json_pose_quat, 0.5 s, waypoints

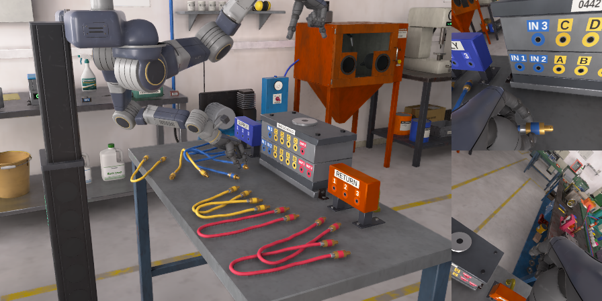R 579 -191 1372, 0 0 -100, 100 0 0, 72, tips 15 -12 123, 15 106 124, 6 43 74, -10 40 66, -21 39 60. L 512 101 889, 26 -44 -86, -86 -50 0, 2, tips 13 -35 124, 20 -60 126, 6 -44 68, -10 -40 61, -21 -40 55. Base. Camera -166 -1304 1445, 38 87 -31, 92 -40 0
{"right": {"position": [0.579, -0.191, 1.372], "rotation": [0.000, 0.707, 0.707, -0.002], "gripper": 0.072, "thumb": [0.015, -0.012, 0.123], "index": [0.015, 0.106, 0.124], "middle": [0.006, 0.043, 0.074], "ring": [-0.010, 0.040, 0.066], "little": [-0.021, 0.039, 0.060]}, "left": {"position": [0.512, 0.101, 0.889], "rotation": [0.132, 0.836, -0.481, 0.230], "gripper": 0.002, "thumb": [0.013, -0.035, 0.124], "index": [0.020, -0.060, 0.126], "middle": [0.006, -0.044, 0.068], "ring": [-0.010, -0.040, 0.061], "little": [-0.021, -0.040, 0.055]}, "base": [0.000, 0.000, 0.000]}

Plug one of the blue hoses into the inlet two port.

{"right": {"position": [0.578, -0.191, 1.372], "rotation": [0.001, 0.707, 0.707, -0.001], "index": [0.016, 0.106, 0.124]}, "left": {"position": [0.534, 0.101, 0.947], "rotation": [0.066, 0.932, -0.259, 0.245], "gripper": 0.000, "thumb": [0.020, -0.055, 0.116], "index": [0.019, -0.040, 0.118], "middle": [0.006, -0.044, 0.063], "ring": [-0.010, -0.042, 0.056], "little": [-0.021, -0.041, 0.052]}}
